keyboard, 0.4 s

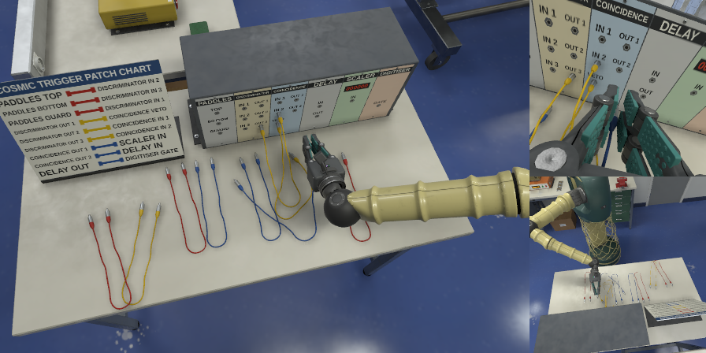R 144 847 505, -22 34 91, 97 0 24, 11. Camera 989, 2 90 44, 100 -2 0

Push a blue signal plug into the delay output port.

> d48 f35 w45 e1 x11
